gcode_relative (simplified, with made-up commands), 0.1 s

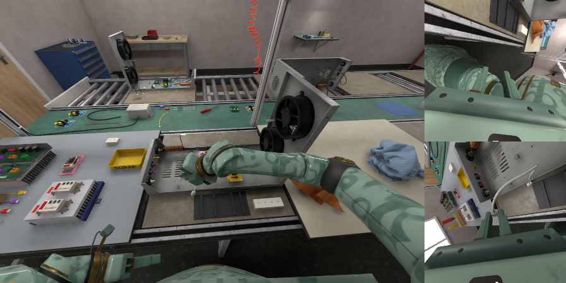R 390 84 1035, 26 60 -76, -15 -75 -64, 15. L 176 172 925, 17 -77 -61, -10 -63 77, 32. Base. Head -2 45. Camera 119 -3 1471, 71 -2 -71, -3 -100 0

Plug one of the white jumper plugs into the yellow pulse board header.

T1 G91 G1 X11.9 Y-13.4 Z4.4 A-2.3 B-4.2 C3.6 S0.0
T2 G91 G1 X16.7 Y-14.5 Z17.6 A-1.7 B-0.1 C0.0 S31.9
